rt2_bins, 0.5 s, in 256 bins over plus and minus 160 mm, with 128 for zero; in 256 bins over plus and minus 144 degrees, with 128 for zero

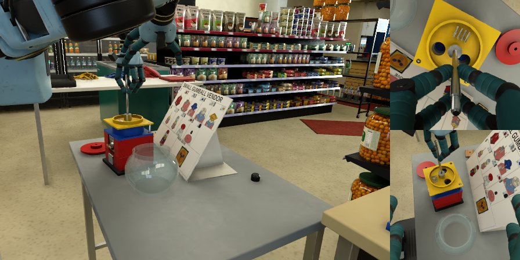R 365 -99 396, 16 73 -66, 98 -21 0, 112, tips 19 -70 129, 19 69 130, -19 69 130, -19 -70 129. L 379 142 270, -1 0 -100, -53 85 1, 1, tips 19 9 130, 19 -8 131, -19 -5 130, -19 4 130. Base. Camera 81 -807 432, 49 82 -30, 87 -50 3

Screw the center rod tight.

0 128 128 128 128 128 128 0 128 128 128 128 128 128 128 128 128 128 128 128 124 133 128 128 128 149 255 128 143 139 128 106 149 128 109 148 128 148 149 128 128 128
